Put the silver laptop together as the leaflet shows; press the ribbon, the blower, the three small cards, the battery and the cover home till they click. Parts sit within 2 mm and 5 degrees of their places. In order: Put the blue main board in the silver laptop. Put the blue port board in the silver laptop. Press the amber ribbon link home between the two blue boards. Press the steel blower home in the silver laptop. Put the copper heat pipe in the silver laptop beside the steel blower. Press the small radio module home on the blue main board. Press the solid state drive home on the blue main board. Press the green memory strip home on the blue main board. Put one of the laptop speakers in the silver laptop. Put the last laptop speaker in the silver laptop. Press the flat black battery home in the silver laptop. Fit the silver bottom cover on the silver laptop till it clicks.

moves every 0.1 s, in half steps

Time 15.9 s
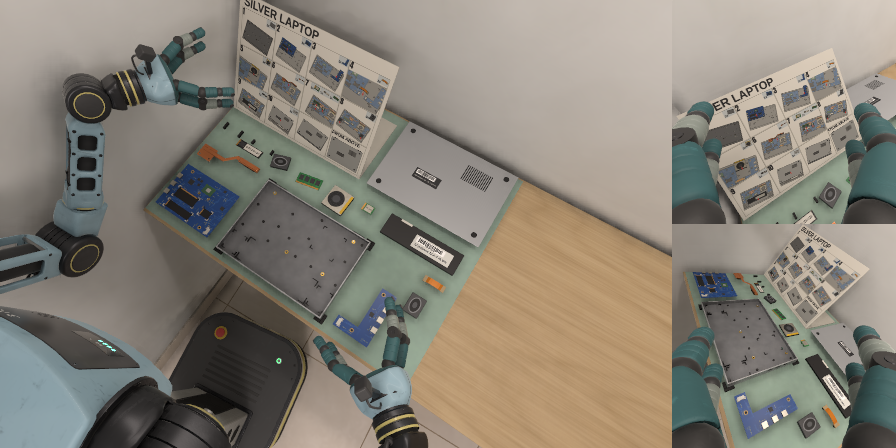C570 R499660264470536588586469542111t519434631i519566631m481566631r481434631e454675186 L432646383583527548544520413112t519566631i519434631m481434631r481566631e356678305

R497498499 L497498499
R497492499 L497494499
R497480499e500482500 L497480499e500482500
R497462499e500464500 L496462498e500464500
R496446498e502450499 L496444498e501448502
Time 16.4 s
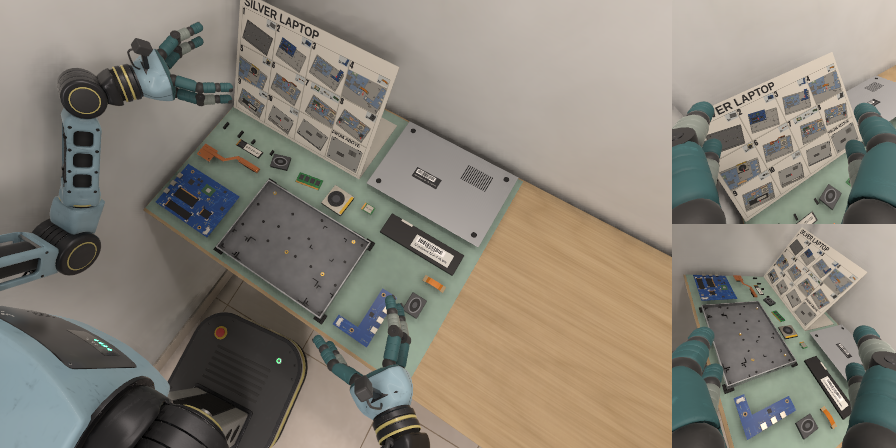C570 R499656264470536588586469542111t519434631i519566631m481566631r481434631e455673186 L432642383583528548544520413112t519566631i519434631m481434631r481566631e356675305

R496438498e504446500 L496438498e502446503
R498440497e504448500 L497440499e502446503
R499448498e501448502 L499448498e500448500
R499464498e494454502 L499464498e496456493
hold
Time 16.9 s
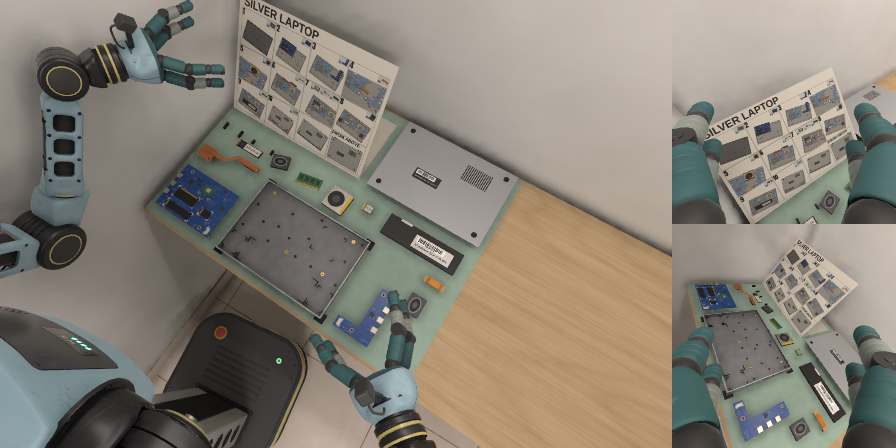C570 R499645264470536588586469542111t519434631i519566631m481566631r481434631e455662186 L432631383583528548544520413112t519566631i519434631m481434631r481566631e356664305

hold
hold
L497498499
hold
R497498499
B501498499
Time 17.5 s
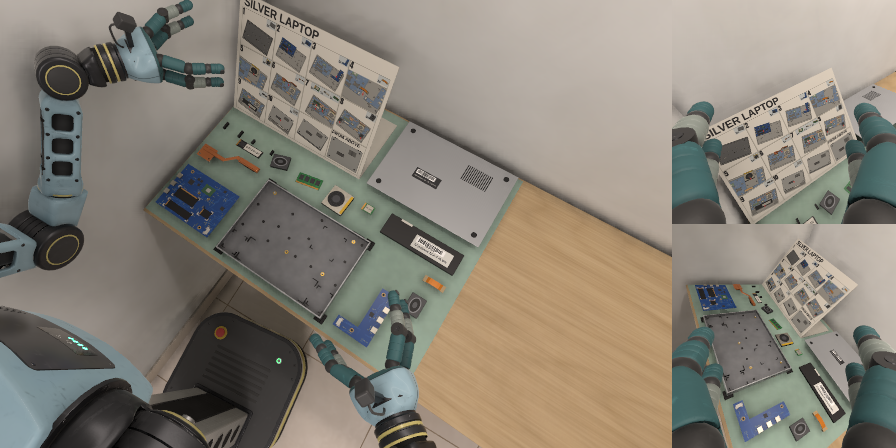C570 R499645264470536588586469542111t519434631i519566631m481566631r481434631e454660186 L432631383583528548544520413112t519566631i519434631m481434631r481566631e356663305

B505490495
B510478490
B515466485
B520456481
B523448477
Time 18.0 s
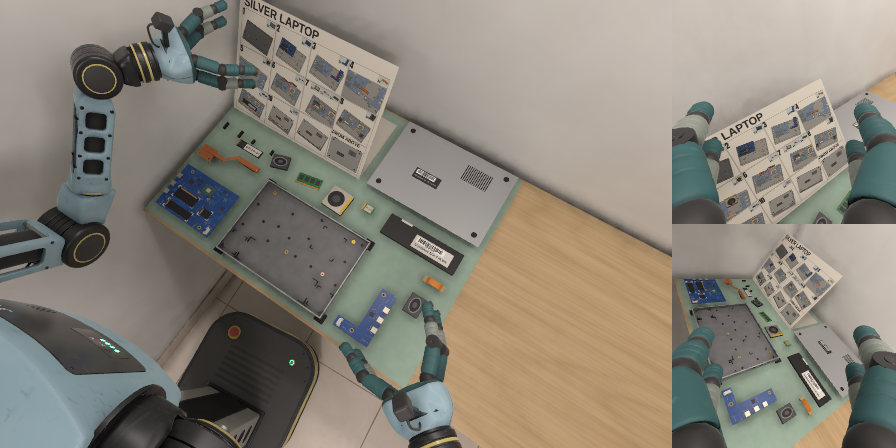C570 R514645259474536590587469538111t519434631i519566631m481566631r481434631e467660184 L451631381585527545540520411112t519566631i519434631m481434631r481566631e373663306

B525443475
B525442474
B525444474
B523448476
B520454479
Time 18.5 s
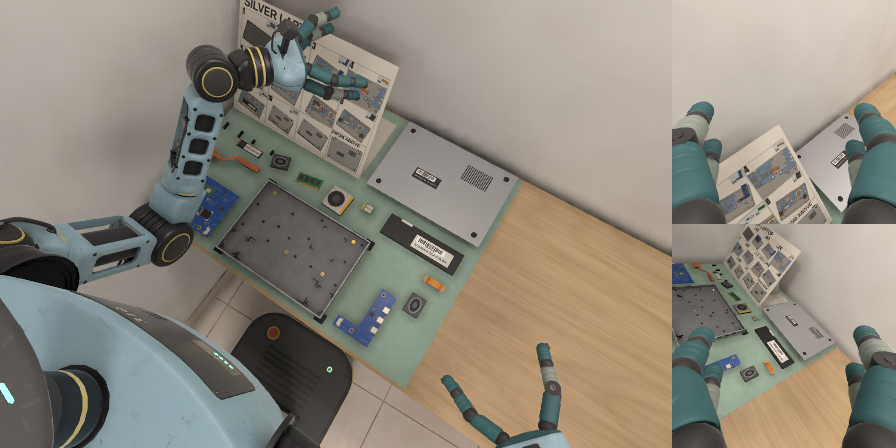C570 R549645246482536592590470530111t519434631i519566631m481566631r481434631e494660176 L498631373589528537532521407112t519566631i519434631m481434631r481566631e412663306

B516463484
B512475489
B506488494
hold
hold
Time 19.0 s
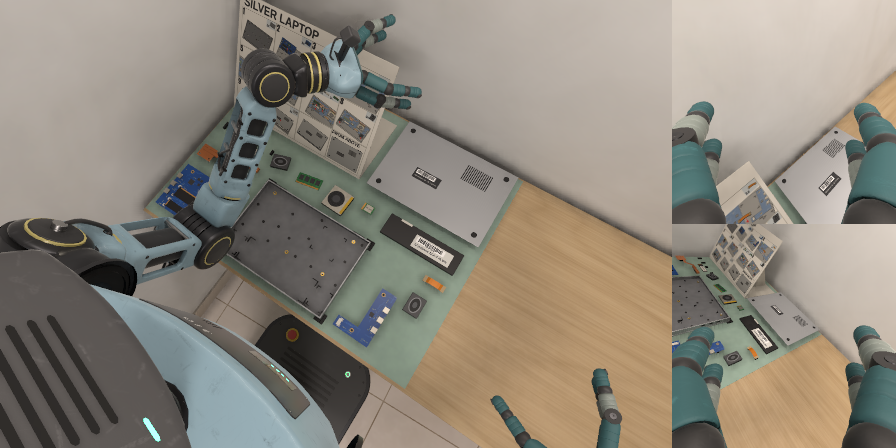C570 R562645240485536592591469527111t519434631i519566631m481566631r481434631e504660172 L516631369590528533528520406112t519566631i519434631m481434631r481566631e427663305

hold
hold
R506502498
hold
hold
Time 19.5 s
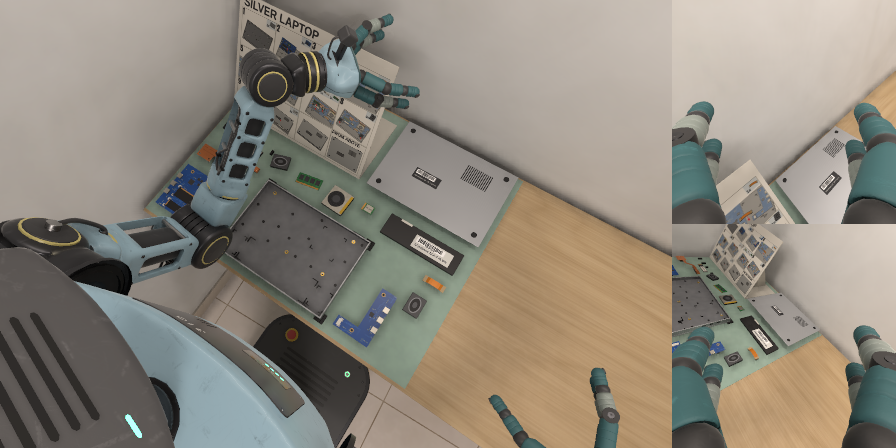C570 R562645241485535592591470527111t519434631i519566631m481566631r481434631e504660172 L516631369590528533528520406112t519566631i519434631m481434631r481566631e427663305

hold
hold
hold
hold
hold
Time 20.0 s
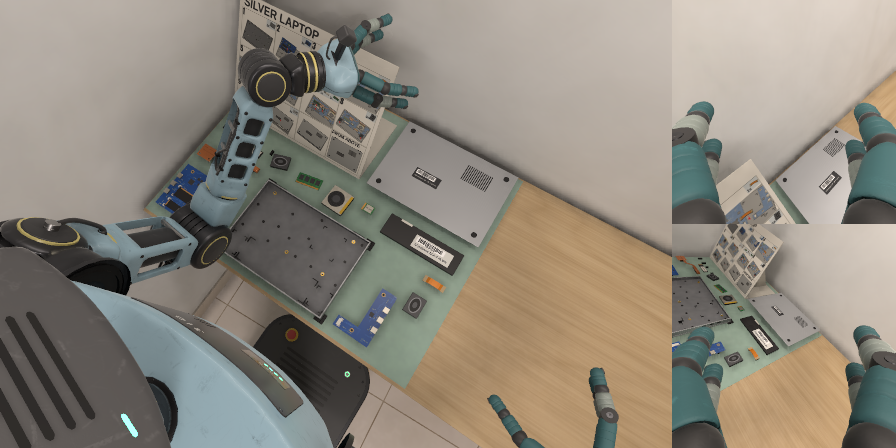C570 R562645241485536592591469527111t519434631i519566631m481566631r481434631e504660172 L515631369590528533529520406112t519566631i519434631m481434631r481566631e427663305

hold
hold
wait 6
L483508496500502504500t500492500i500508500m500508500r500491500
L467518493501504509500t500488500i500512500m500512500r500488500
L437538488500510519500t500488500i500512500m500512500r500488500
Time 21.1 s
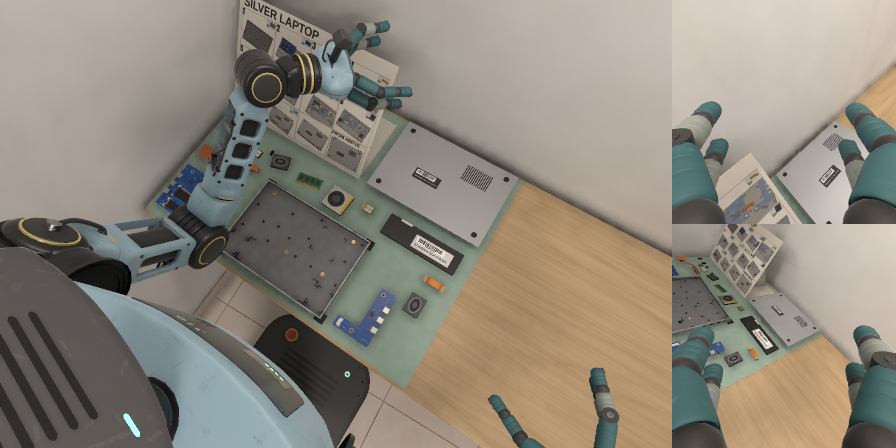C570 R562645241485536592591469527111t519434631i519566631m481566631r481434631e504660172 L512633369590530532527522406098t519557631i519442631m481442631r481557631e425663305

L413554483500514526500t500489500i500511500m500511500r500489500
L394566480499518532500t500489500i500511500m500511500r500489500
L385574477499518536500t500489494i500511496m500511496r500489496
L382576476499520536500t500489488i500511491m500511491r500489491
L381578474499520539500t500484483i500514485m500514485r500486485
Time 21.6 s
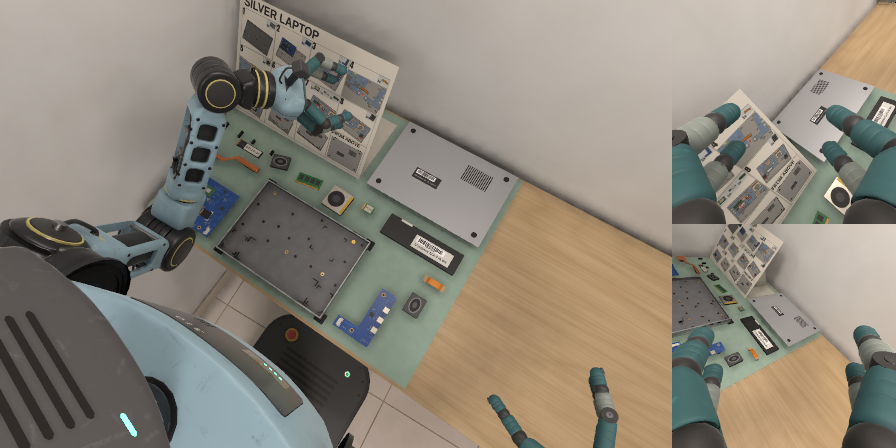C570 R562645241485536592591469527111t519434631i519566631m481566631r481434631e504660172 L490648364583551522509526404064t519539623i519459626m481459626r481541626e409667305

L382578476499520539500t500486486i500515484m500515484r500485484
L382578476499520539500t500489490i500513487m500513487r500488487
L384576475499520539500t500496495i500509490m500509490r500491490
L383578473499520539500t500498497i500503496m500503496r500497496
L383578473499520539500t500498497i500502497m500502497r500498497
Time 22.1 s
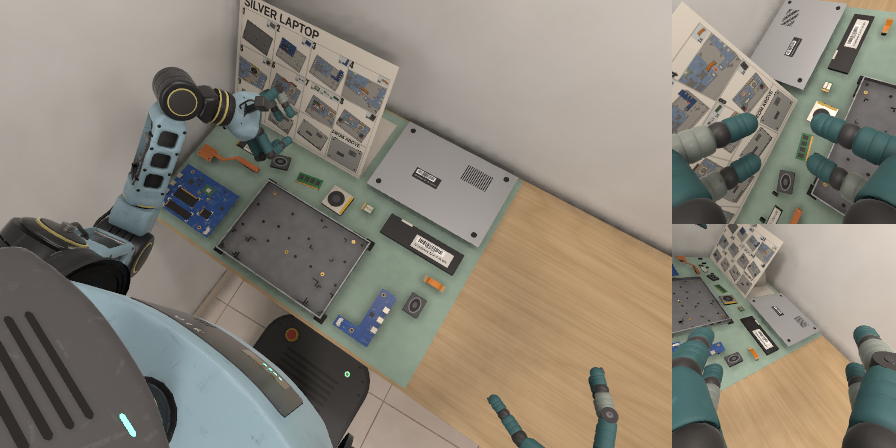C570 R562645241485536592591469527111t519434631i519566631m481566631r481434631e504660172 L465665359568572511488526404036t519526610i519474611m481474611r481526611e390666301

L383578473499520539500t500499499i500501499m500501499r500499499
L384578475499520539500t500495498i500508496m500508496r500492496e431484471
L384578475499520539500t500497500i500503499m500503499r500497499
L384578475499518539500t500494497i500509496m500509496r500491496
L384578475499518539500t500502501i500498501m500498501r500502501
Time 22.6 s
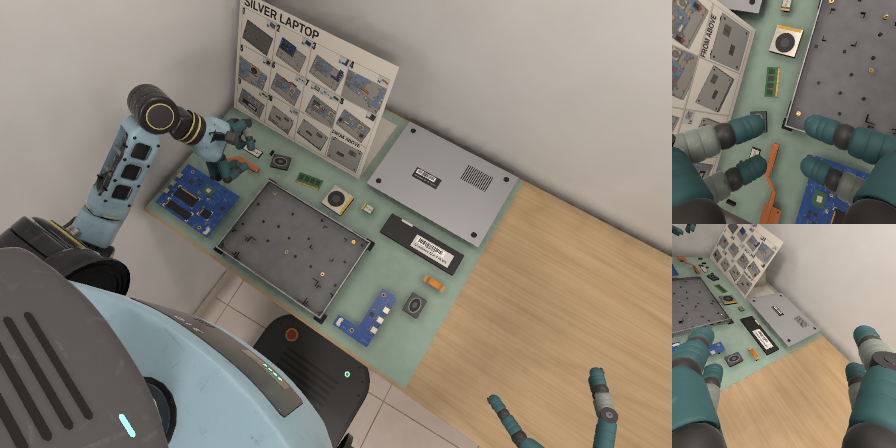C570 R561645241485536592591469527111t519434631i519566631m481566631r481434631e504660172 L439683353547588503468520407024t519520608i519480607m481480607r481520607e374663294

L383578473499518539500t500503501i500497501m500497501r500503501
L383580473499520539500
L383580473499520539500
L384580475499518539500
L389584476501518538500
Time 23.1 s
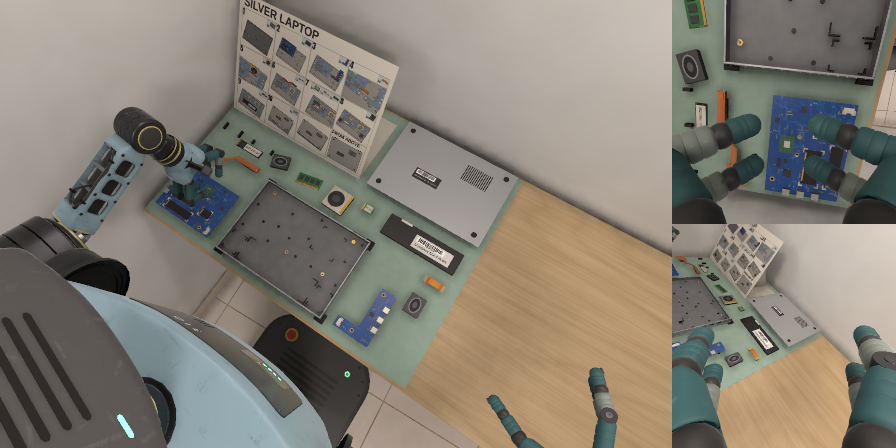C570 R561645241485536592591469527111t519434631i519566631m481566631r481434631e504660172 L414700348522598498452509413031t519524609i519476609m481476609r481524609e362656286

L398588478499516536500
L419588481500514529500
L444580486500508519500
L470560493500504512500
L488538496
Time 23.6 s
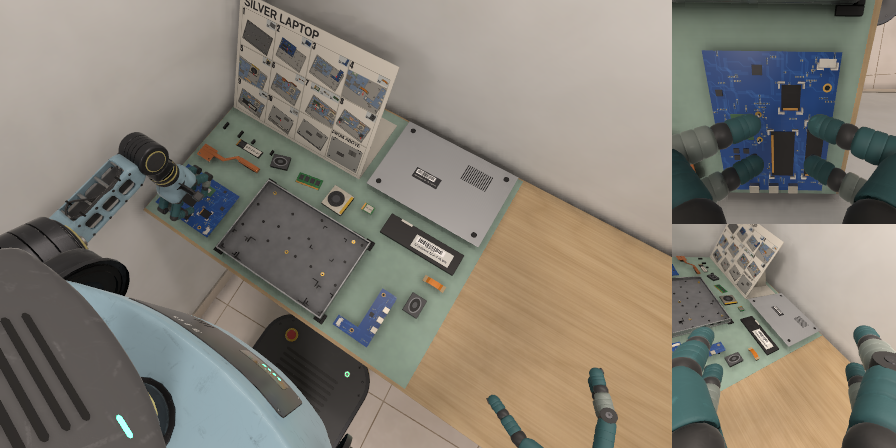C570 R561645241485536592591469527111t519434631i519566631m481566631r481434631e504660172 L400717345506600496444500417031t519524609i519476609m481476609r481524609e357653282

L497518499
hold
hold
L499500498
hold
L500502500
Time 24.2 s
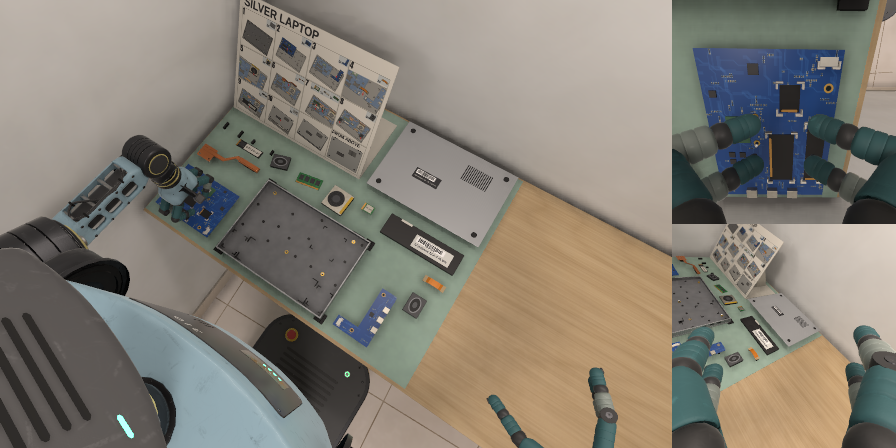C570 R561645241485536592591469527111t519434631i519566631m481566631r481434631e504660172 L400718345505600497444500417031t519524609i519476609m481476609r481524609e358653282

L500508500
L501516502
L501528502
L501536502
L501536502502502499500
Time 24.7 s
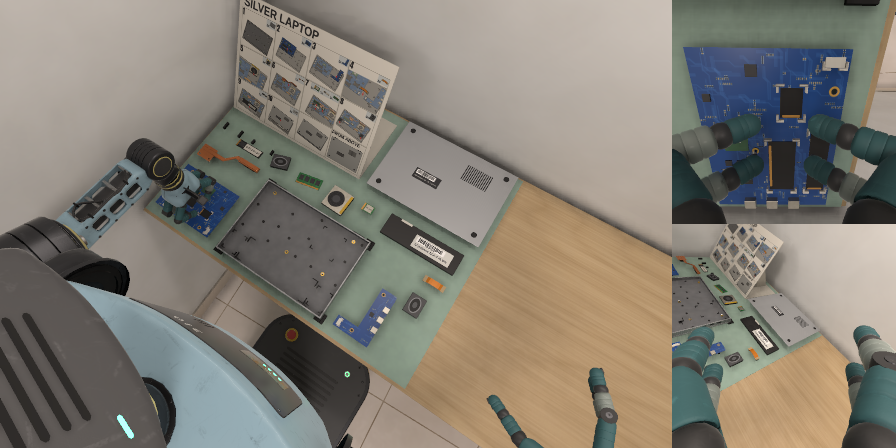C570 R561645241485536592591469527111t519434631i519566631m481566631r481434631e504660172 L400723345505600496444500417031t519524609i519476609m481476609r481524609e359654283

L501528502
L500520500
L499514498
hold
hold
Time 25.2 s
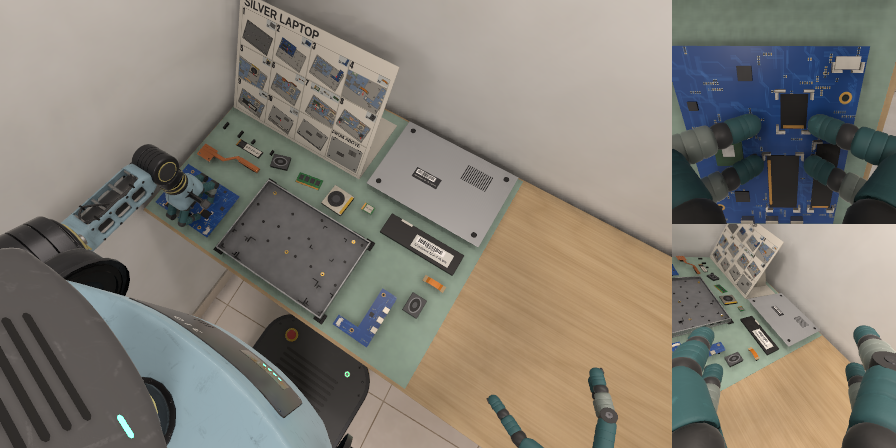C570 R561645241485536592591469527111t519434631i519566631m481566631r481434631e504660172 L400727345505600497444500417031t519524609i519476609m481476609r481524609e360655282

hold
hold
Lt500495500i500505500m500505500r500495500
hold
Lt500495500i500505500m500505500r500495500
Lt500495500i500505500m500505500r500495500
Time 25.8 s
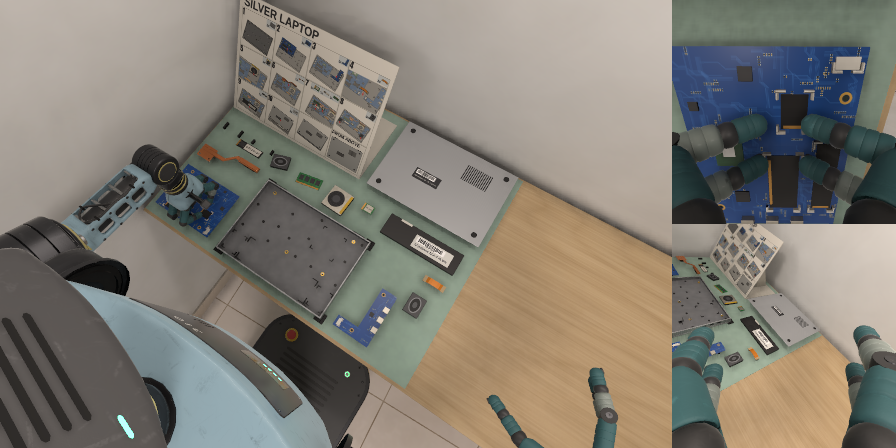C570 R561645241485536592591469527111t519434631i519566631m481566631r481434631e504660172 L400727345505600497444501417022t519519609i519481609m481480609r481519609e360655282

Lt500495500i500505500m500500501r500495500
Lt500495500i500505500m500500499r500500501
Lt500495500i500505500m500500499r500500499
Lt500495500i500505500
Lt500495500i500505500r500501500
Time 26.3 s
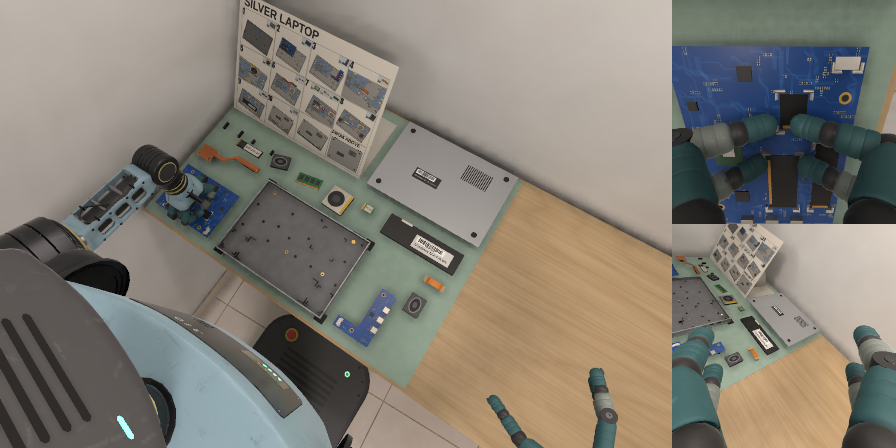C570 R561645240485536592591469527111t519434631i519566631m481566631r481434631e504660172 L400727345505600497444501417007t519511609i519488609m481480609r481519609e360655282

Lt500495500i500505500
Lt500495500i500505500
Lt500495500i500505500
Lt500500499i500500499r500499500
Lt500498497i500504496m500506497r500494497
Lt500494494i500510491m500513493r500488493
Lt500490491i500515486m500519487r500482487
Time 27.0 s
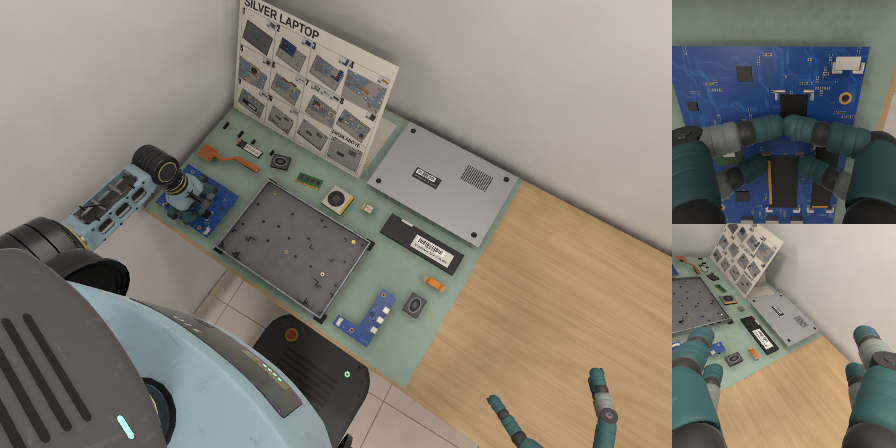C570 R561645240485536592591469527111t519434631i519566631m481566631r481434631e504660172 L400727345505600497444501417000t519505607i519494607m481480609r481519609e360655282

Lt500490491i500515486m500520485r500481485
Lt500491492i500514487
Li500513488
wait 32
L500500500
hold
L500498500
hold
L500496500
L500490500
L500482500
L500470500
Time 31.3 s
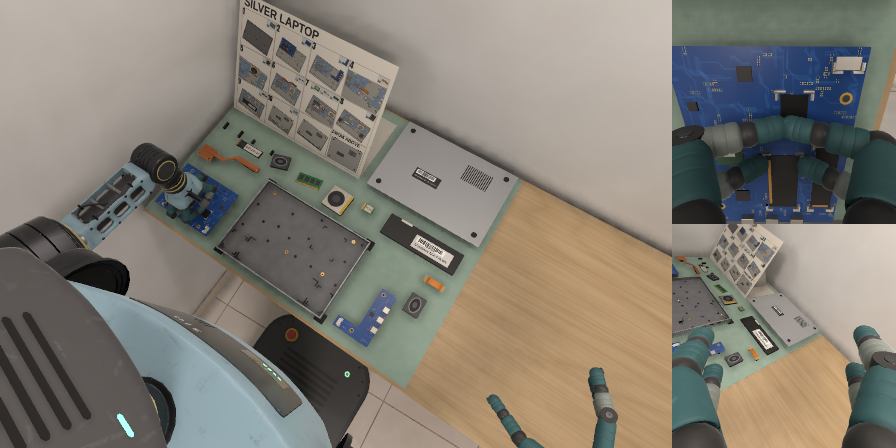C570 R561645241485536592591469527111t519434631i519566631m481566631r481434631e504660172 L400725345505600497444501417000t519505607i519495606m481480609r481519609e359654282

L499458498
L499454498
L500462500
L500476500
L500488500
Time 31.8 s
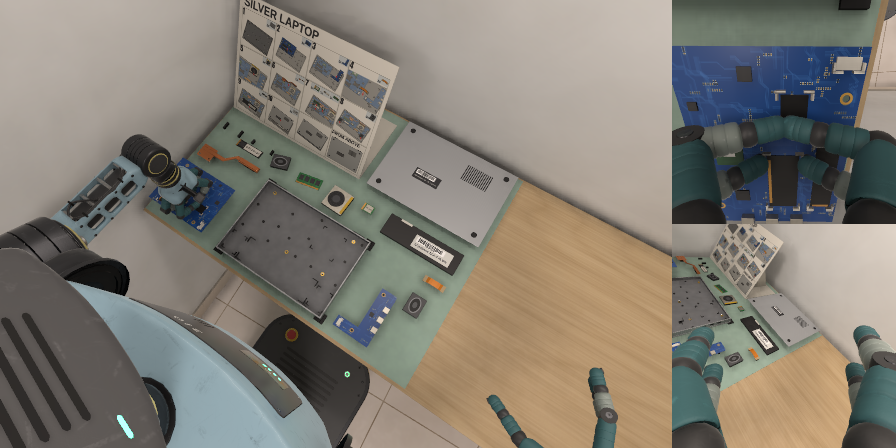C570 R561645241485536592591469527111t519434631i519566631m481566631r481434631e504660172 L400718345505600497444501417000t519505607i519495606m481480609r481519609e358653282

hold
hold
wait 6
L515498497
L532498494
L563498490
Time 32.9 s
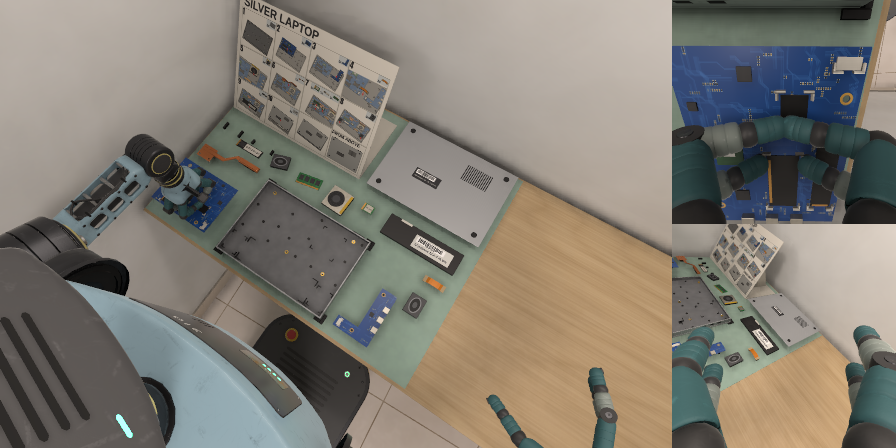C570 R561645241485536592591469527111t519434631i519566631m481566631r481434631e504660172 L403717345505600497444500417000t519505607i519495606m481480609r481519609e358653283

L590498485
L612498482501500502500
L623498480
L626498481
L627496480e578544526
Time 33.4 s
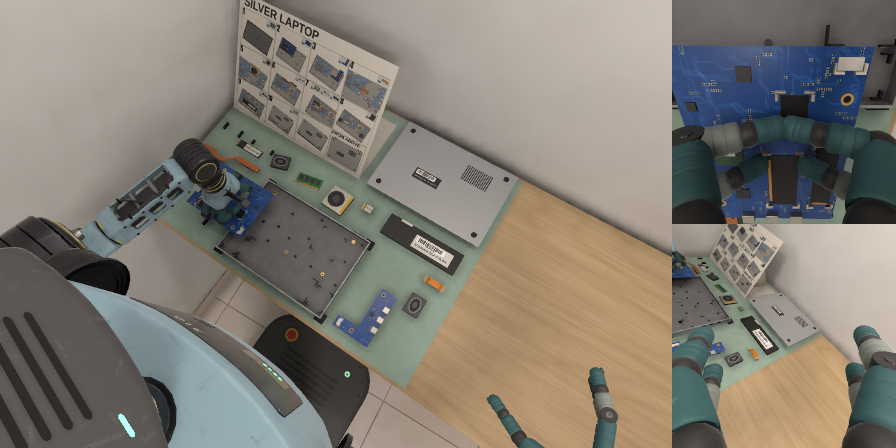C570 R561645241485536592591469527111t519434631i519566631m481566631r481434631e504660172 L427717341504600497444500417000t519505607i519495606m481480609r481519609e368660289

L627498480502500499500
L627500480
L623510480503500501500
L614520481
L590522485
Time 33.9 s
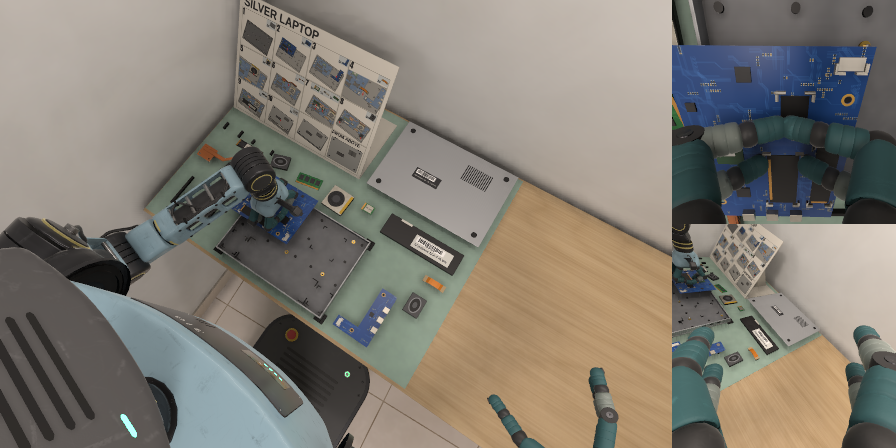C570 R562645241485536592591469527111t519434631i519566631m481566631r481434631e504660172 L454720337503600498444500417000t519505607i519495606m481480609r481519609e388668294

L562518489502500499500
L532508494
hold
hold
hold
hold
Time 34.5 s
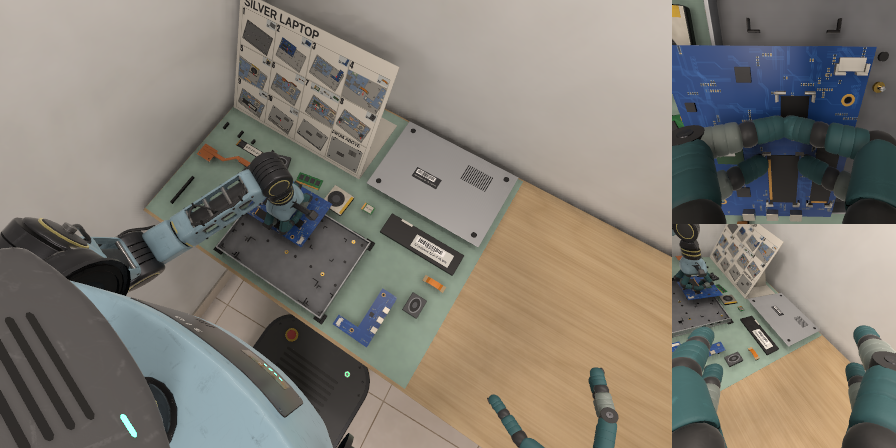C570 R562645241485536592591469527111t519434631i519566631m481566631r481434631e504660172 L460722336503600499444501417000t519505607i519495606m481480609r481519609e394669295

hold
hold
hold
L496498498
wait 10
L495500492501500502500
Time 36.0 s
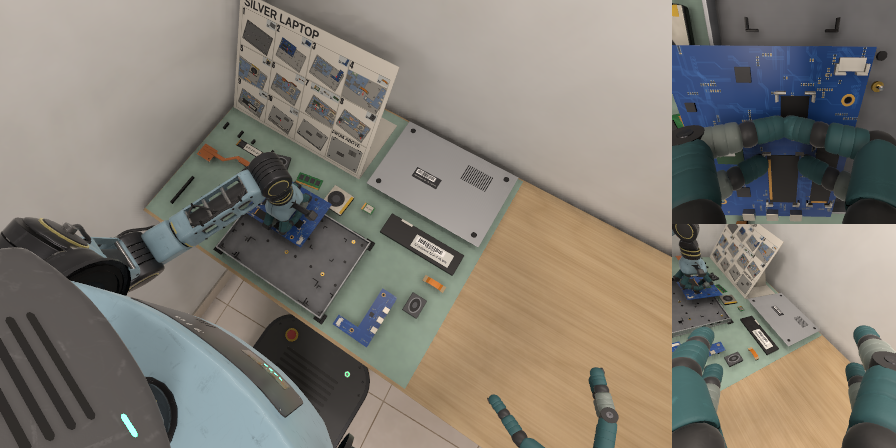C570 R562645241485536592591469527111t519434631i519566631m481566631r481434631e504660172 L460721336503600499444501417000t519505607i519495606m481480609r481519609e394669295

L490502480502500503500
L484504472503500505500
L481504467503500505500
L482506469503500505500
L484508472503500505500
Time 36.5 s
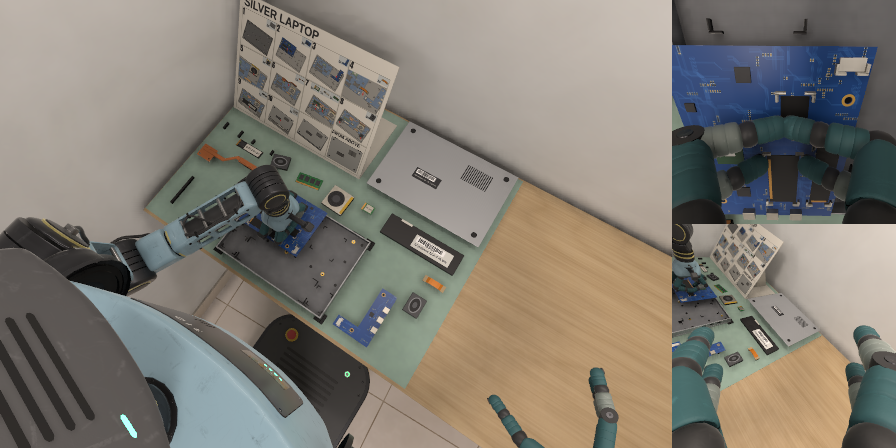C570 R562645241485536592591469527111t519434631i519566631m481566631r481434631e504660172 L457723330500600501444501417000t519505607i519495606m481480609r481519609e391670291

L491510482
L493514490
L498512497
L498510501
L500508500
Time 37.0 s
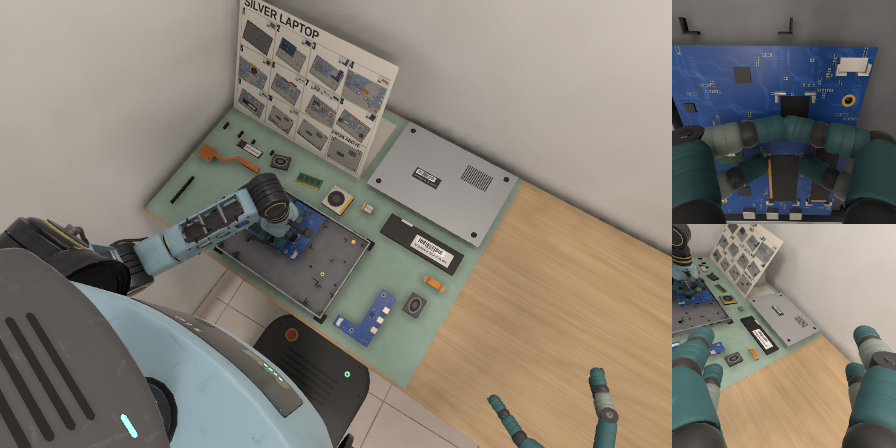C570 R562645241485536592591469527111t519434631i519566631m481566631r481434631e504660172 L456725328499600501444501417000t519505607i519495606m481480609r481519609e390670290

L498508501
hold
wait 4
Lt500492493m500519485
Lt500498497i500506494m500515490r500486490
Lt500510501i500493500m500505497r500496497
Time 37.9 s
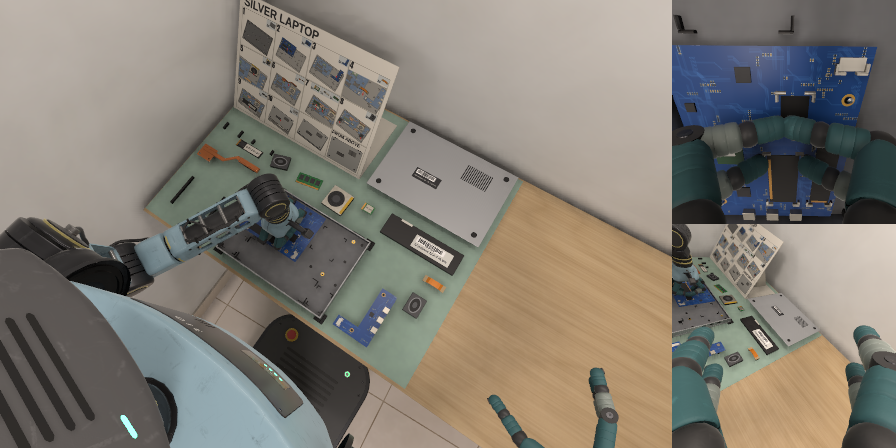C570 R562645241485536592591469527111t519434631i519566631m481566631r481434631e504660172 L456726328499600502444501417000t519506607i519495606m481480609r481519609e390670290

Lt500517502i500482503m500497500r500504500
Li500482503m500495500r500506500
Lt500511502
hold
L499500498m500499500r500501500
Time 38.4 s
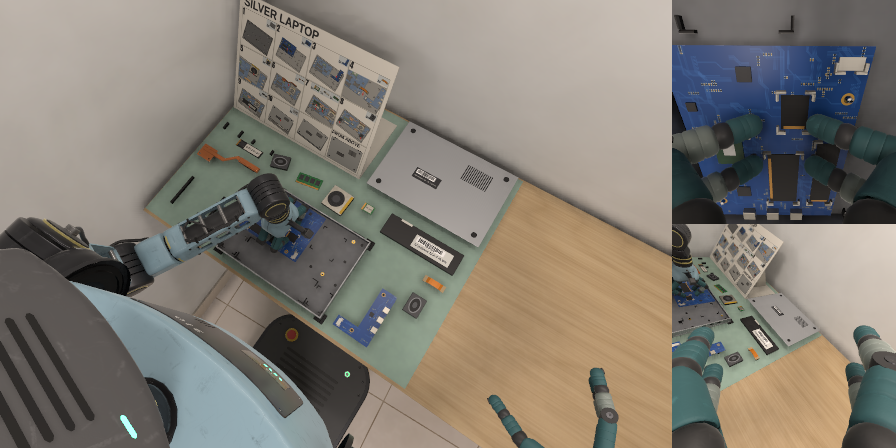C570 R562645241485536592591469527111t519434631i519566631m481566631r481434631e504660172 L456726328499600502444501417031t519524609i519477609m481476609r481525609e390670290

Lt500501500
L499496498
L499490498
L497476499
L498462501
L498456501
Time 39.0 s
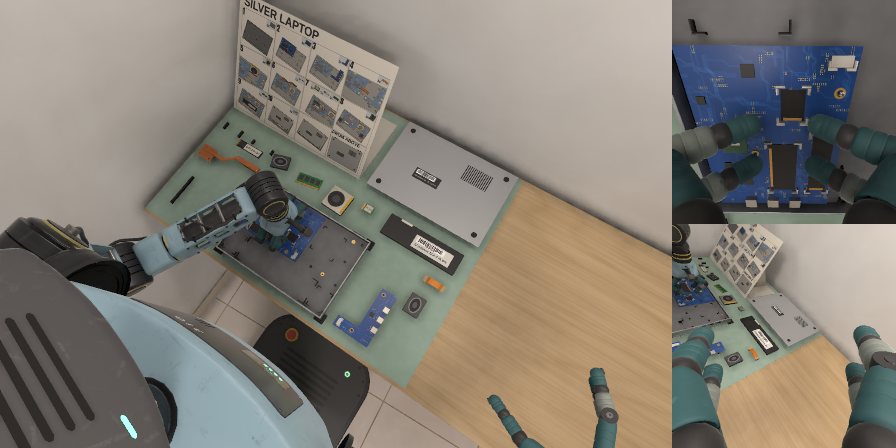C570 R562645241485536592591469527111t519434631i519566631m481566631r481434631e504660172 L456722328499600502444501417031t519524609i519476609m481476609r481524609e390670290

L500460500
L499474498
hold
hold
hold
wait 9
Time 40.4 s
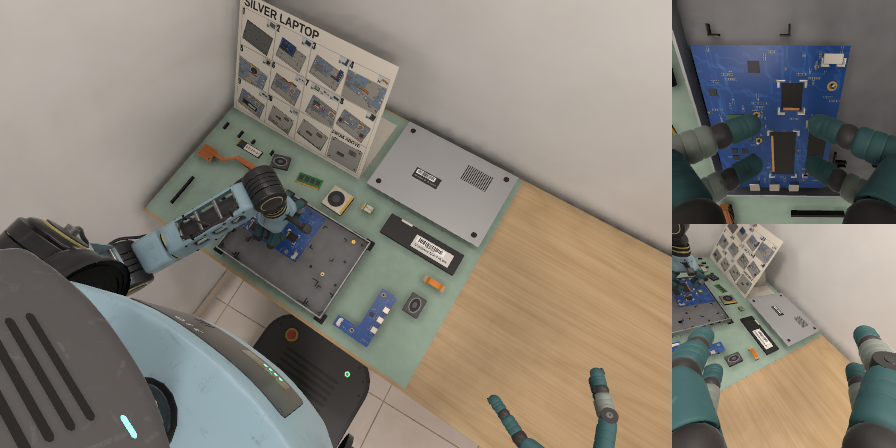C570 R562645241485536592591469527111t519434631i519566631m481566631r481434631e504660172 L456717328499600502444501417031t519524609i519476609m481476609r481524609e390669291

L498488501
L498474501
L502452503500506500500
L509432506497516499500
L520420513494536499500
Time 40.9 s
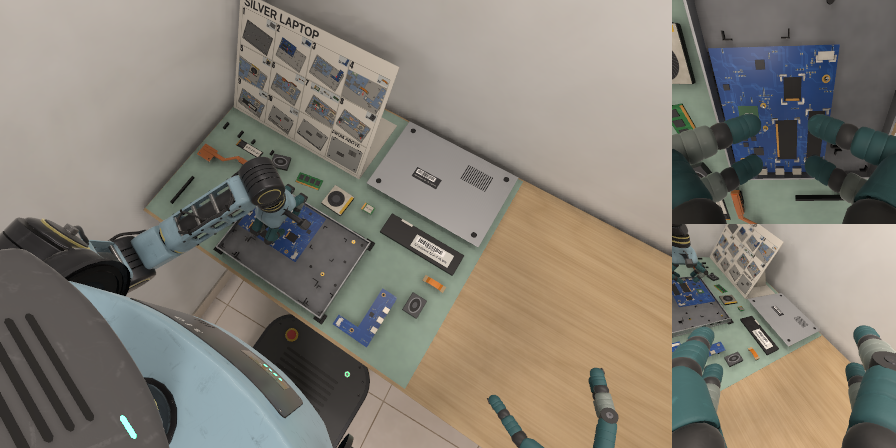C570 R562645240485536592591469527111t519434631i519566631m481566631r481434631e504660172 L456711329499600501441501419031t519524609i519476609m481476609r481524609e390669293

L535420521490554499500
L545438526487570499500e535472592
L550458530487578499500e528454610
L549478532487582499500e523440616
L549490532486582497500e526434610
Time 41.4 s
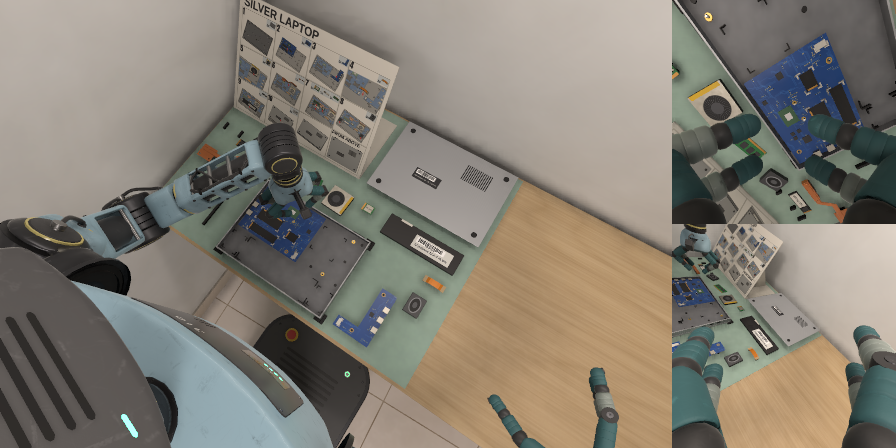C570 R562645241485536592591469527111t519434631i519566631m481566631r481434631e504660172 L467698334498600493407496463031t519524609i519476609m481476609r481524609e397662312

L549496532484582498500e533432595
L551498531485582495500e547442572
L551498531485582495500
L553502530485582495500
L550510530486580497500
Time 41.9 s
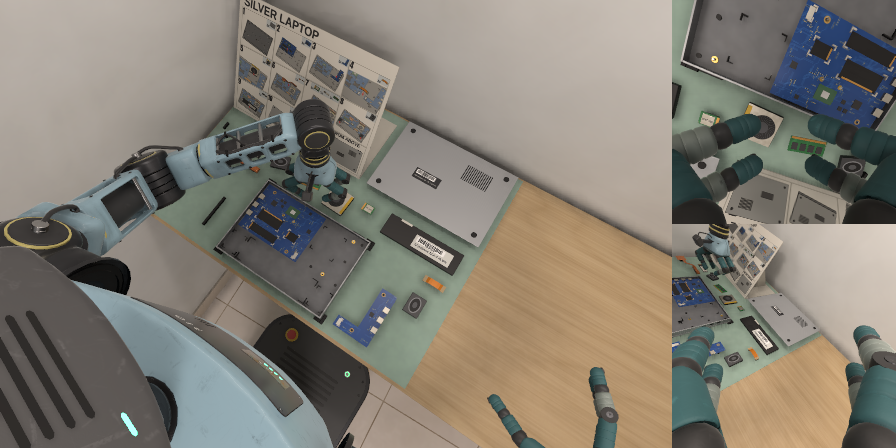C570 R562645241485536592591469527111t519434631i519566631m481566631r481434631e504660172 L478698341492599485403496525031t519524609i519476609m481476609r481524609e408651327

L548520526489576498500
L537518521492562495500
L526510514495544496500
L513502509498524497500
hold
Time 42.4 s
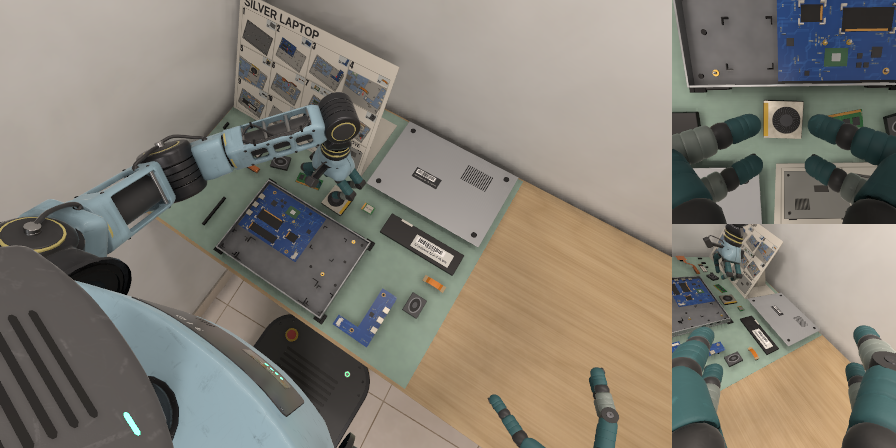C570 R562645241485536592591469527111t519434631i519566631m481566631r481434631e504660172 L485701345488598483419500558031t519524609i519476609m481476609r481524609e419646329

L500498500
hold
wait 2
R498496504502500503500
R499490513507504510500
R500480529512506523500e508500497
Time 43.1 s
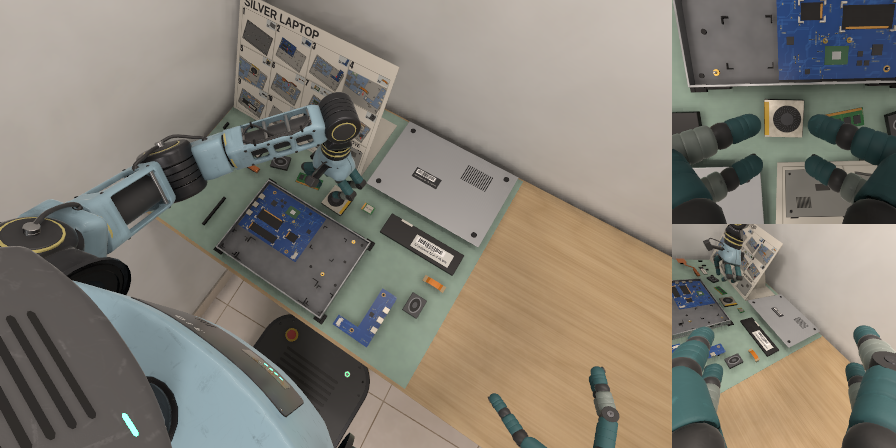C570 R562644241485534593592471526111t519434631i519566631m481566631r481434631e504660172 L485701345488598483419500559031t519524609i519476609m481476609r481524609e420646329

R500468545519510540500e511498495
R501458561526512559500e516496495
R503448572534512578500e518496498
R507440581538512599500e521496499
R514438584539510623500e522496498
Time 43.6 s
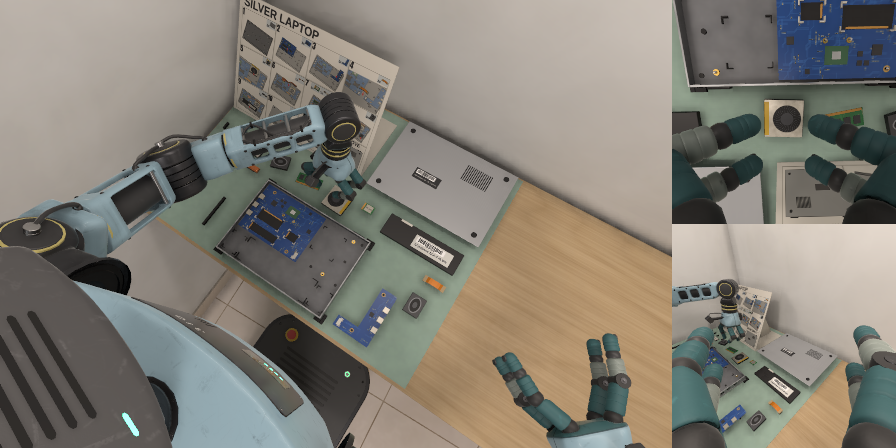C570 R563635255482508598598512517111t519434631i519566631m481566631r481434631e508659171 L485701345488598483419500558031t519524609i519476609m481476609r481524609e420646329

R522442586538508644500e525496498
R531456585535504665500e525496498
R540482584532498686500e524494496
R549518583529494703500e526492495
R550562582524494718500e526490495
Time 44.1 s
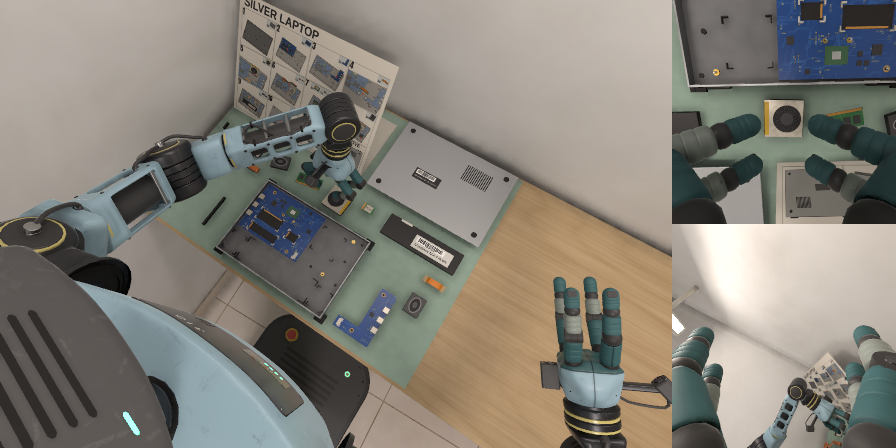C570 R571627274501470595523593529111t519434631i519566631m481566631r481434631e515658170 L485701345488598483419500558031t519524609i519476609m481476609r481524609e420646329

R545616581519496728500
R527670571513504734500
R506710553508516733500
R488718529504532728500
R457708518502542725500e526498507
